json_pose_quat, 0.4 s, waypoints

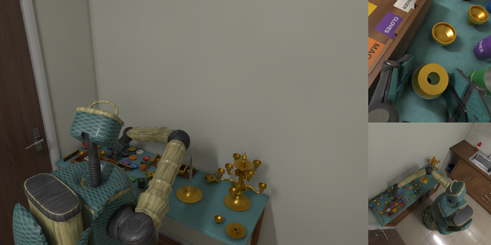R 532 566 35, -21 52 -83, 93 36 -1, 63. Camera -463 -869 1174, 68 57 -46, 66 -75 4
{"arm": {"position": [0.532, 0.566, 0.035], "rotation": [0.244, -0.540, -0.789, -0.163], "gripper": 0.063}}

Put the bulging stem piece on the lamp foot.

{"arm": {"position": [0.533, 0.566, 0.033], "gripper": 0.023}}
